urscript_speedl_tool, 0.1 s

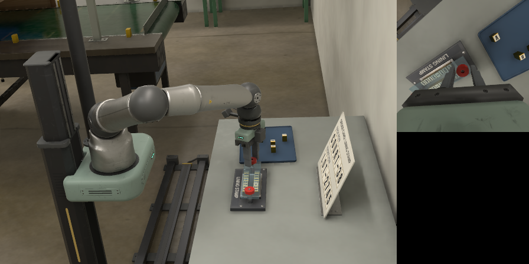R 86 913 1540, 0 100 0, 57 0 82, 37. Base. Camera 977, -4 46 89, 100 9 0

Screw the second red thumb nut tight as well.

speedl(in_tool([0.001, -0.004, 0.003, 0.00, 0.00, 0.00]), a=5)
rq_move(168)
set_base([0.000, 0.000, 0.00])
